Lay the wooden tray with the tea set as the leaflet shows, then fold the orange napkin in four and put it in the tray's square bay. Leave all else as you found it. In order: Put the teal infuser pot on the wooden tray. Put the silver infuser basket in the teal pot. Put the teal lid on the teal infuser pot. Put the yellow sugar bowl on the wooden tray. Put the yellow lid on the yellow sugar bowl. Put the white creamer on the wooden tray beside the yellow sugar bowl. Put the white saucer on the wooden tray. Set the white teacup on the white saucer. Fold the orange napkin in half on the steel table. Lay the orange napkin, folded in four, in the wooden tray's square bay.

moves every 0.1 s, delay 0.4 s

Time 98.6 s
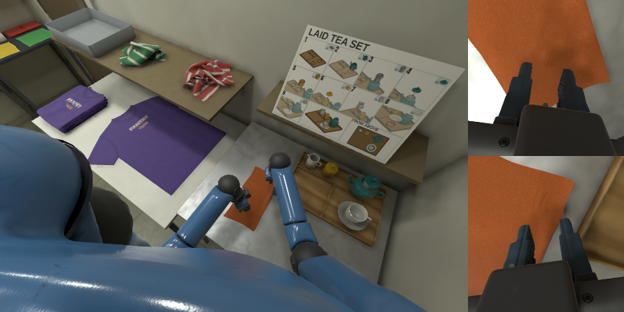C558 R552707348511598515599488503030e555646260 L516707320529596502537490408031e451652254 E519557

R494502486500482503500 L493502519503518499500
R495502486500482502500 L494502518502518498500
R495501486500483502503 L493501518502519498504
R494502485499483502500 L493501518502518498500
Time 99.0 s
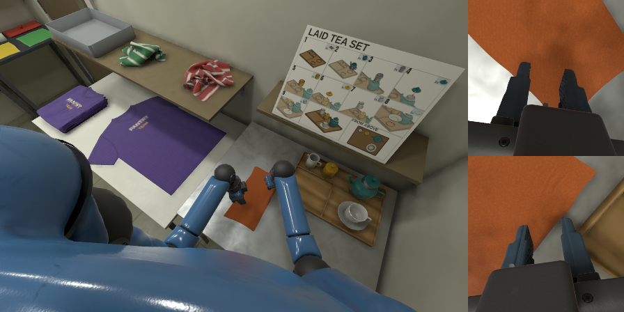C558 R550707342503598518595492529033e556649252 L513708328530595496509493401034e455653260 E519557

R494501485499482502500 L493502518502518498500
R495502485499482503500 L493502518502518498500
R495501486500482503503 L494501517501518498500
R495501485499483502500 L495501514501515499500
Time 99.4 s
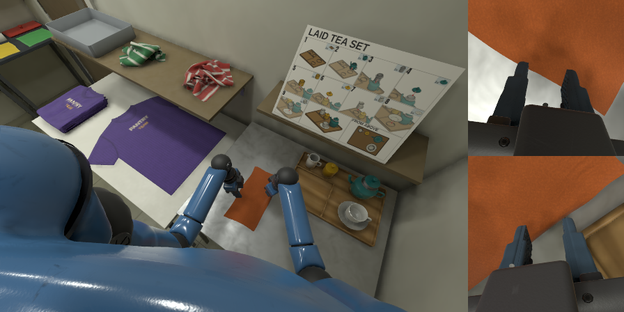C558 R547708335495598518584495554036e557651246 L510709336531595491481497402038e459652267 E519557

R495501485499483502500 L496501510501510499503
R496501488499486502500 L498500505500505499500
R497501491499490501500 L499500501500502500500
R498500495
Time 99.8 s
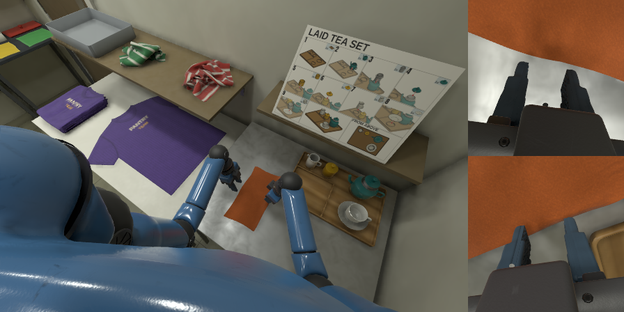C558 R545709329487598515566498575039e558651241 L508709344531594484455500411038e462651277 E519557

R500500498500499500500
hold
hold
hold
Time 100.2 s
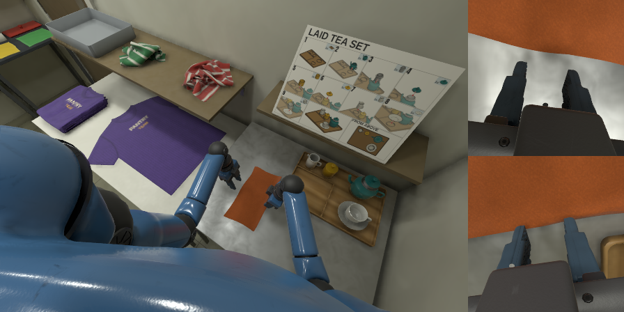C558 R543709324482598510551500586039e558652238 L507710346530594482449500414041e463650281 E519557

hold
R496507505500499500500 L508505497500499500500
R493514509500498500500 L516511494
R492518510499498499500 L518516492500498501500
R493520509499499498500 L517518493501498502500
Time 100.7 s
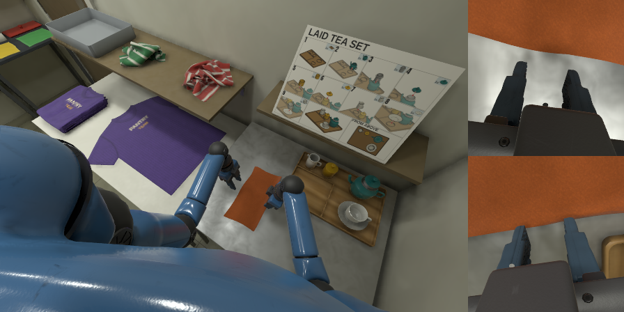C558 R543709324482598510551500586039e558652238 L507710346530594482449500414041e463650281 E519557

R496517505499499497500 L511517495502499502500
R499512502499500497496 L505512498502500502494
R499506500 L501507499
R500505498500500500490 L500504499500500501490
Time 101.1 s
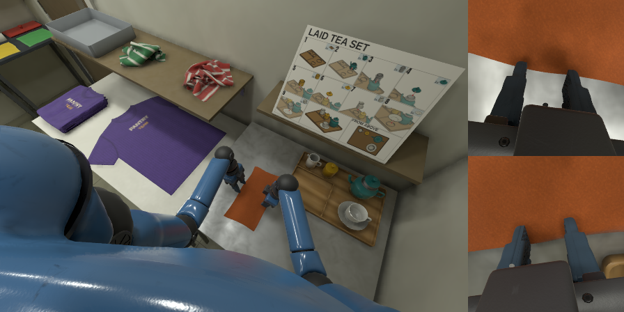C558 R540716328483598509549501587039e557651242 L513715343530594483451500413041e464650280 E519557

R500505499 L500504499500500500500
R500505500500500501490 L500504500500500499490
R500505500500500501494 L500504500500500499490
R501505500500500501490
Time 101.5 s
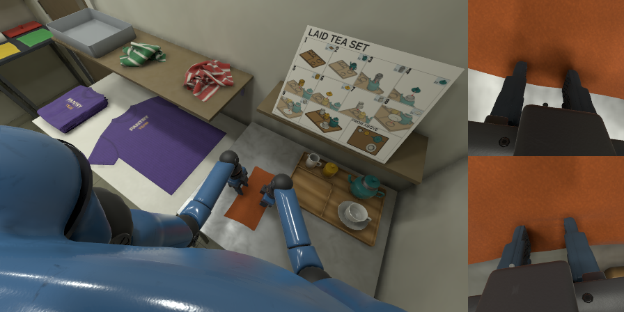C558 R540719329486599508549500587039e557651246 L515719343527595485451500413041e466650281 E519557

L500504500499500499497
R500505499500500500496 L500504501499500499490
L500504501
R500505499500500501495 L500504500500500500497
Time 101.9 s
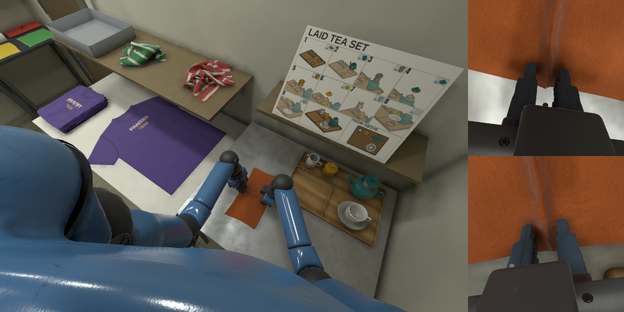C558 R540719329485599509549500587018e557651246 L515719343528595485451501413022e465650281 E519557

hold
R501505500500500501497 L499504500499500499497
hold
R500505499
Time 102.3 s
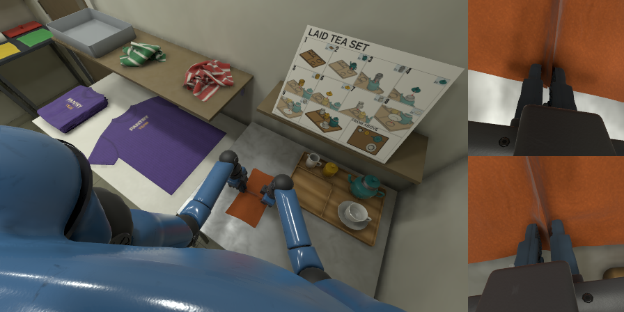C558 R540719329485598509549499587010e557651246 L516719343529595485451500413009e465650281 E519557

hold
R500505499500500501500
L500504500499500500490
hold
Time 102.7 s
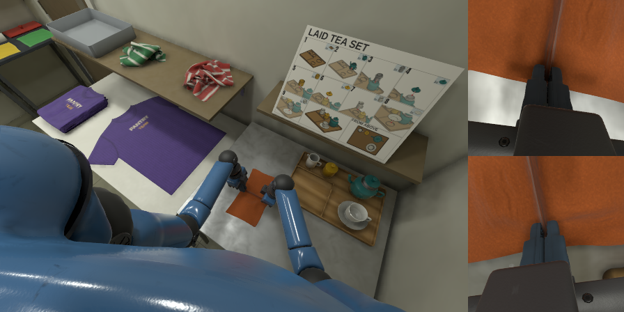C558 R540719329484598509549500587005e557651246 L516719343530594484451501413006e465650281 E519557

R500505499500500501500
L499504499499499499500
hold
R500503499499500501500 L499503499
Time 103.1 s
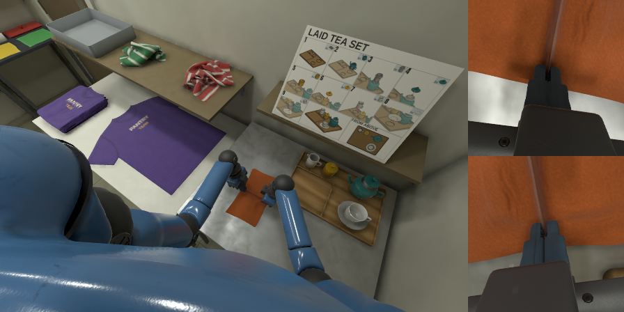C558 R540719329484598510549499587005e557651245 L516719343530594484451501413003e465650281 E519557

R500497499500500501500 L500497499
R501489499500500500495 L501489499
R502482499 L502482500
R502482499501501500500 L501481499
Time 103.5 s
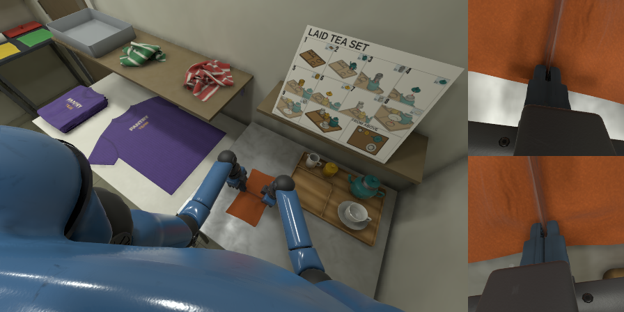C558 R540719329483598510549499587005e557651245 L516719343532594484452501412003e465650281 E519557

R501489499 L501488499
R501496499
L500500500
hold
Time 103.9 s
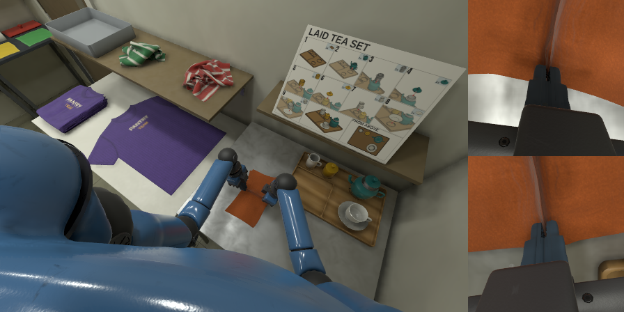C558 R540714328483598510549499587002e557651243 L516713342531594483452500412003e465651279 E519557

hold
hold
hold
R504489498501500499500 L505489498
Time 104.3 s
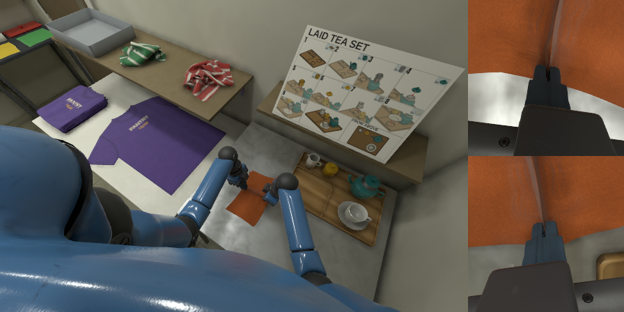C558 R540712328483598511549499587002e557651242 L516711342531594483452500412003e465651279 E519557

R510477496503501498500 L511477497500501500500
R518468494505501498500 L518468495
R524463492505502497500 L524462492
R528463490505502497500 L529462491500501500500
R532465490505502497500 L532465490
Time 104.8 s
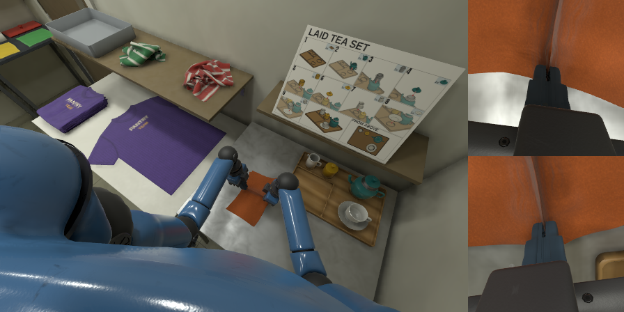C558 R541710328483598512549498587002e558651241 L517710342531594483452500412003e465651279 E519557

R536470489504503497500 L536470489500501499500
R538475487503503497500 L539474489500502499500
R541480487503502498500 L542479488
R543484486502502498500 L544484488500502500500
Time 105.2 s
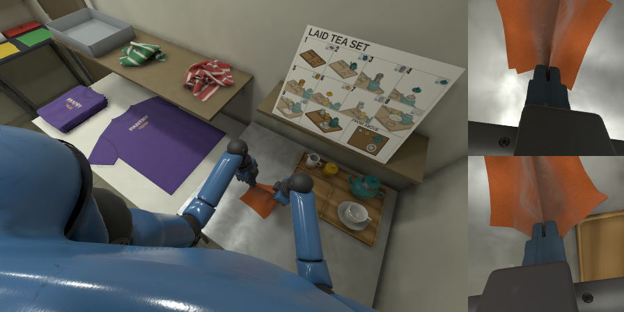C558 R551695325487597520551489585002e559652235 L527694339531594483451501413003e468650281 E519557

R544487486502503498500 L545487487
R543490488502503498500 L544489489501502499500
R539500496502502498500 L539499497503501498500
R534510505502502498500 L534510506505499496500
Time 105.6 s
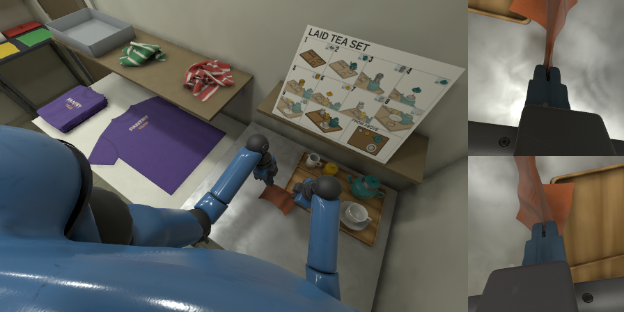C558 R568683319491596526554483583002e559653230 L544683334531594483449501414003e476648285 E519557

R524518514 L524518514506497495500
R516522519502501498500 L516522519507497495500
R513523520 L512524521507497495500
R512523519502500499500 L511524521508497495500
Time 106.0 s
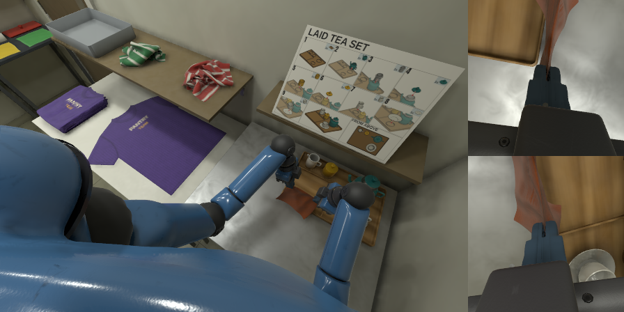C558 R586680315494596529556479580002e560653230 L563679330531594484447503415003e486644288 E519557

R512523520502500499500 L511523521508497495500
R513523520502501498500 L512523521508496495500
R514522520502501498500 L512523522508496495500
R513521521502500499500 L512523523508496495500
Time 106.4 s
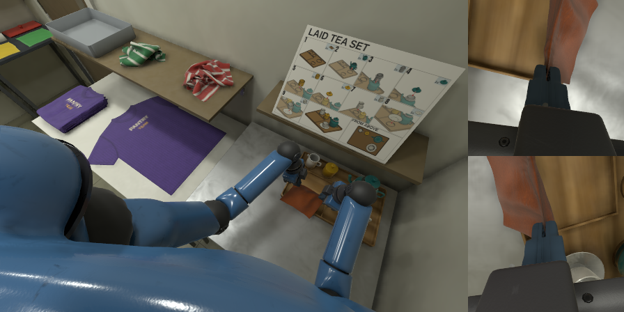C558 R595689322497595531557476579002e562652234 L572688337537593494451514414003e489642289 E519557

R513520522502500499500 L512522523508496495500
R514520522502501498500 L512521523509496494500
R514520521502501498500 L513520524509497494500
R514520521503501499500 L513521523508497495500
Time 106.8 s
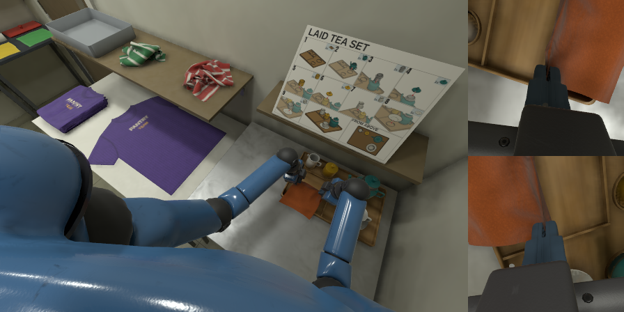C558 R601699331499594533557473578002e565651240 L578698346544590506457527414003e491641291 E519557

R513518519 L512519521508496495500
R511514516502500499520 L510516518507496496519
R506508509 L505509511504498498500
hold
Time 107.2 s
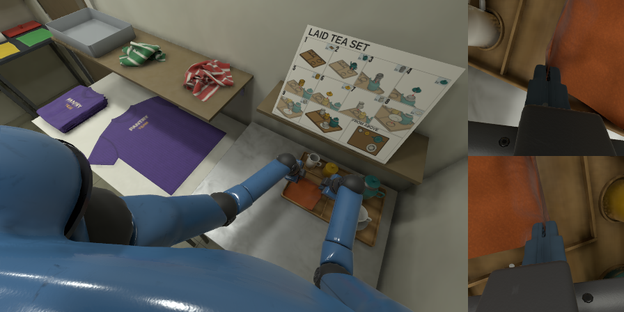C558 R607709341501593536557470577002e570649248 L584708355550584519464540416003e495638294 E519557

hold
hold
hold
hold
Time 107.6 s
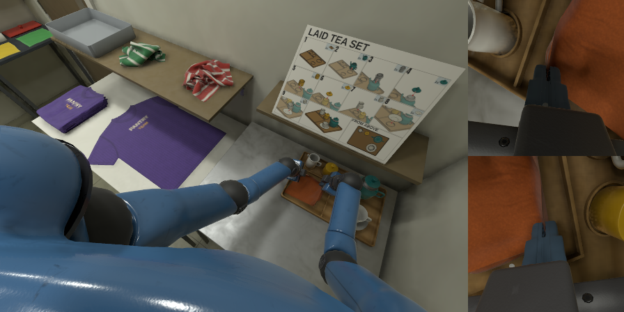C558 R611715347501592538557468576002e573647255 L588714362554579528470549419003e502631300 E519557

hold
R499490498 L499492498
R497479495 L496482496
R495472490 L494475493
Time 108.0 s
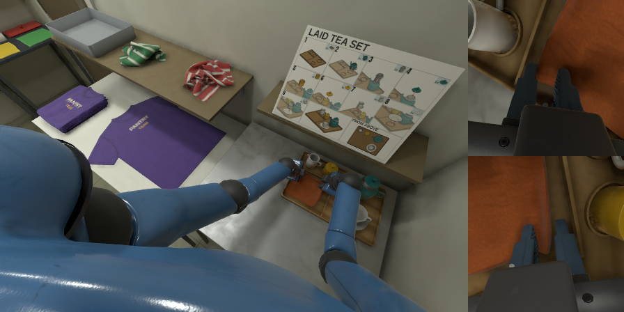C558 R611715347502592539557467576022e574647255 L588714363554579529470550419022e502631300 E519557

R495468485500500500507 L490472491501500500506
R498469476 L482474490
R501470468500500500513 L473478490500500500513
R502471462 L466480489
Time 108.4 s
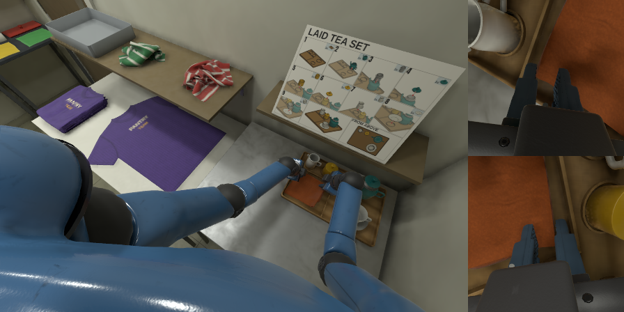C558 R610711346501592538557468576022e572648253 L587711361554579528470550419022e498634297 E519557

R502471459500500500517 L461482488500500499510
R502471458 L459483488
R502472459499500500504 L461484489500500500504
R502477466 L469487491
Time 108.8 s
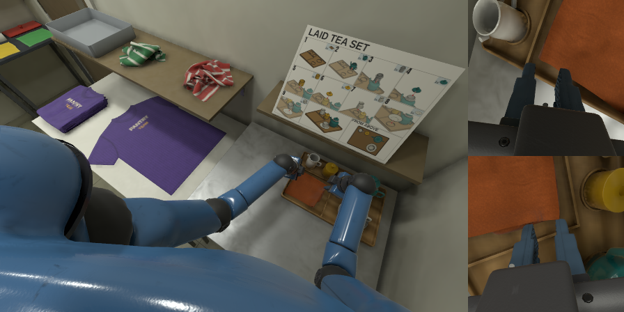C558 R610697336502592539557467575024e569650245 L580700358554579529470550419031e488643289 E519557

R502484476 L479491494
R502492488 L489496498
hold
hold
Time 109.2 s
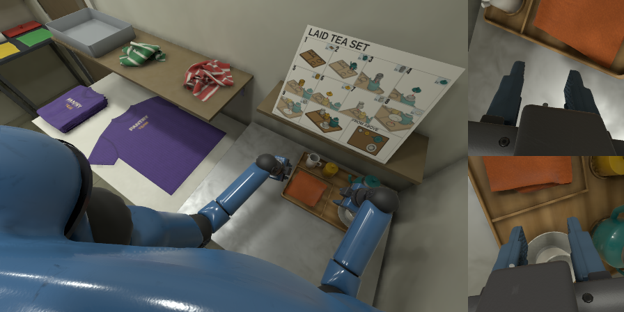C558 R611684319502592539557467575045e564652234 L563692353554579529470550419045e474649279 E519557

hold
hold
hold
hold
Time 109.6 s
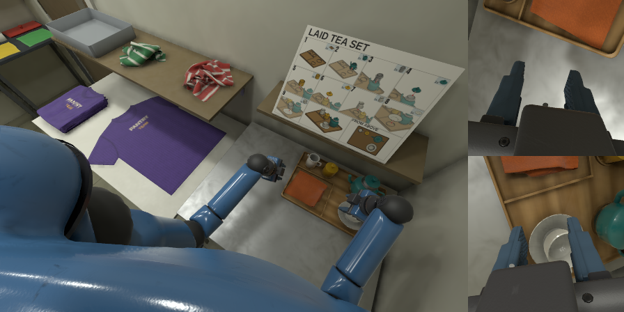C558 R611680312502592538557468576045e562652231 L556689351554579529470550419045e470651276 E519557

hold
hold
R500500500
hold
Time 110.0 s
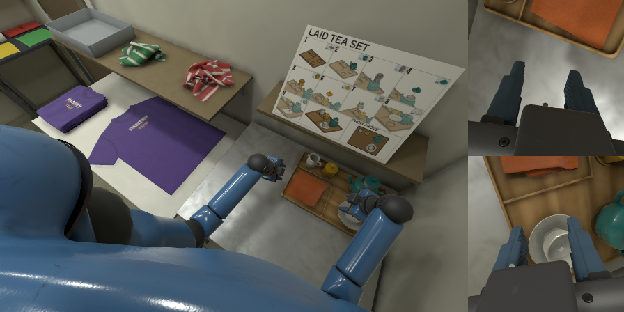C558 R611680312502592538557468576045e562652231 L557689351554579529470550419045e470650276 E519557

hold
hold
hold
hold
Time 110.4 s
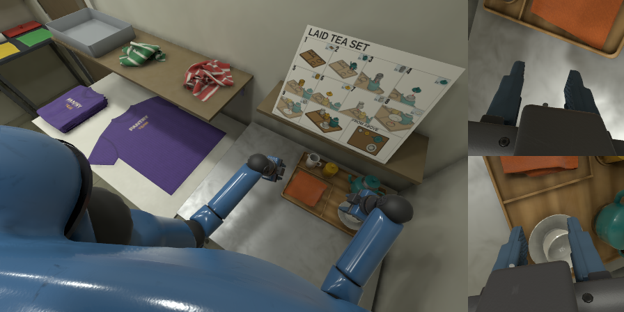C558 R611680312502592538557468576045e562652231 L557689351554579529470550419045e470650276 E519557

hold
hold
hold
hold
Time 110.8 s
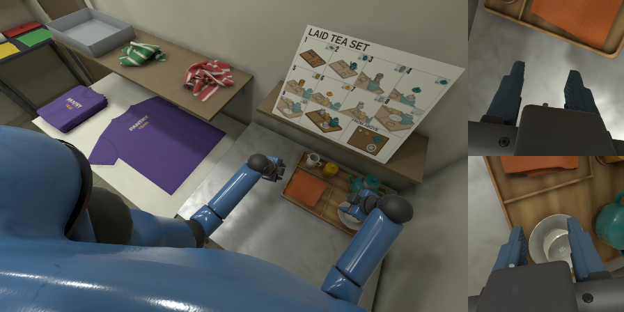C558 R611680312502592538557468576045e562652231 L557689351554579529470550419045e470650276 E519557

done
